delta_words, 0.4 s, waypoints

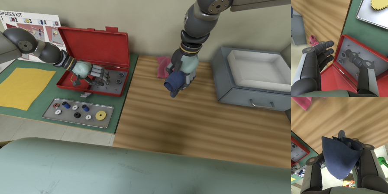R 134 371 311, -1 100 0, 77 1 -64, 25, tips 0 -22 146, 23 20 147, 0 20 147, -23 21 147. L -215 458 378, 65 76 3, -76 65 -6, 31, tips 0 25 145, 23 -23 146, 0 -23 147, -23 -23 147. Base. Camera 585, 0 85 53, 100 0 0

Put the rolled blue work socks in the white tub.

R right 142 up 37 away 28 cw 13 close 2t500501500i500500500m500499500r500499500 L right 31 up 11 near 1 tipnear 2 ccw 4 tipleft 10 close 1t500500500i500500500m500500500r500500500 B500500500
